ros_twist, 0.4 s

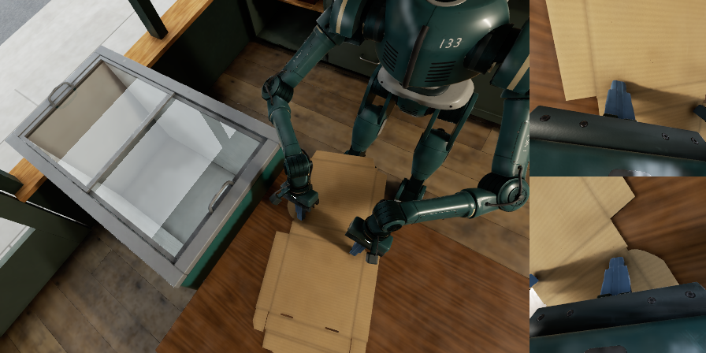R 560 -103 838, 34 17 -93, -5 -98 -20, 0. L 568 89 838, 37 -18 -91, 4 -98 21, 0. Base. Camera 772 149 1800, -24 -40 -88, -57 80 -20

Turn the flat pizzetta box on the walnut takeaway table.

right_twist: {linear: {x: 0.091, y: 0.118, z: 0.003}, angular: {x: 0.04, y: -0.07, z: 0.10}}
right_gripper: {position: 0.000}
left_twist: {linear: {x: -0.162, y: 0.048, z: 0.000}, angular: {x: 0.05, y: 0.10, z: -0.06}}
left_gripper: {position: 0.001}
cmd_vel: {linear: {x: 0.000, y: 0.000}, angular: {z: 0.000}}
